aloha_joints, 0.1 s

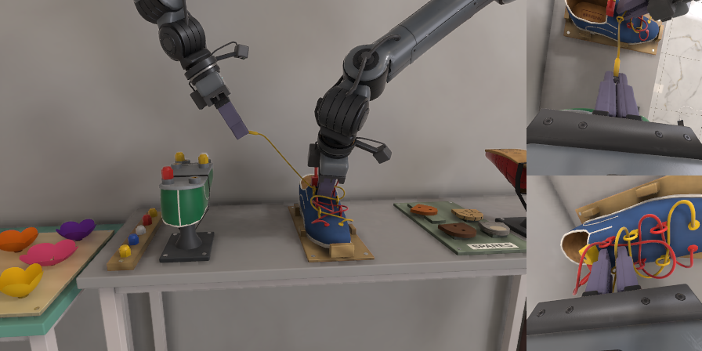R joints 53 8 -119 82 -26 -64 61, 404 4 102, 58 0 -81, -80 15 -58, 13. L joints 80 51 -123 102 -29 6 -133, 412 180 227, 1 -50 -86, -100 -1 0, 6. Torso joints 654. Base. Camera -310 172 311, 97 -5 -24, -6 -100 -2
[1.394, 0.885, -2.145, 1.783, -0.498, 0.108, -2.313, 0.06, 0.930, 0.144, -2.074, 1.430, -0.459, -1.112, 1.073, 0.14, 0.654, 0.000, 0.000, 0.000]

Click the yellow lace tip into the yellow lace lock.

[1.393, 0.885, -2.145, 1.782, -0.498, 0.107, -2.314, 0.00, 0.927, 0.174, -2.040, 1.501, -0.494, -1.158, 1.079, 0.14, 0.654, 0.000, 0.000, 0.000]
